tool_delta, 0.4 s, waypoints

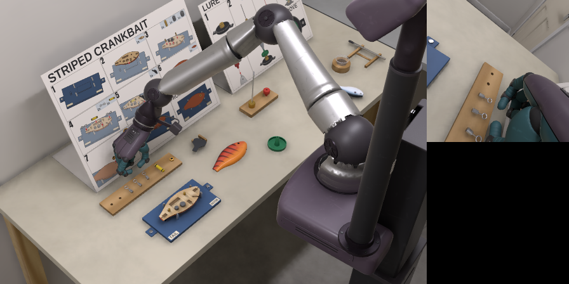R -206 1360 1218, 1 100 1, -74 1 -68, 9, tips 17 29 106, 18 63 107, 6 43 74, -10 40 66, -21 39 60. Base. Camera 1408, 0 71 70, 100 -1 0

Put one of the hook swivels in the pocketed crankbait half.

R499500510500500493498t500503500i500501501m500500500r500500500l500500500 B500500500
